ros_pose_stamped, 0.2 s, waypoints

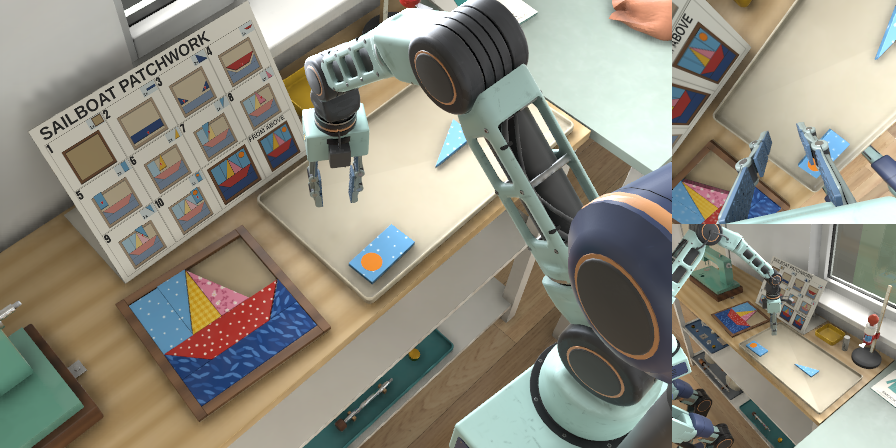R 552 12 80, 0 1 -100, -46 -89 -1, 46. Base. Camera -101 482 1177, 45 -33 -83, -59 -80 -1
pose: {position: {x: 0.5523, y: 0.0120, z: 0.0802}, orientation: {x: -0.971, y: 0.238, z: 0.002, w: 0.004}}
gripper: {position: 0.0464}
base: {forward: 0.0000, left: 0.0000, turn_left: 0.000}

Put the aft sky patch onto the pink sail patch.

pose: {position: {x: 0.5521, y: -0.0538, z: 0.0782}, orientation: {x: -0.944, y: 0.330, z: 0.003, w: 0.001}}
base: {forward: -0.0001, left: 0.0000, turn_left: 0.000}
